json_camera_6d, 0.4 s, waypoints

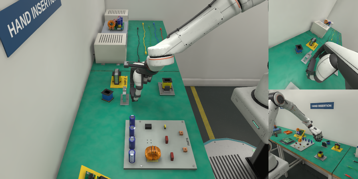R -1 11 967, -18 81 55, -19 -58 79, 37, tips 21 26 176, 22 106 178, 9 64 89, -14 60 79, -31 59 72. Camera 690, 1 -80 -60
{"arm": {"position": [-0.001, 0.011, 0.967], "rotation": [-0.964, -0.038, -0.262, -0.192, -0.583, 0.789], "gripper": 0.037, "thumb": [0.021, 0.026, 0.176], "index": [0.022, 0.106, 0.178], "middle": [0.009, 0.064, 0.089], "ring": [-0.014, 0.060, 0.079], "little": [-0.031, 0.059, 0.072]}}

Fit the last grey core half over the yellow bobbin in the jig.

{"arm": {"position": [0.113, -0.064, 1.040], "rotation": [-0.980, -0.092, -0.179, -0.090, -0.593, 0.800], "gripper": 0.022, "thumb": [0.023, 0.052, 0.171], "index": [0.024, 0.081, 0.173], "middle": [0.009, 0.063, 0.089], "ring": [-0.015, 0.060, 0.080], "little": [-0.031, 0.059, 0.072]}}
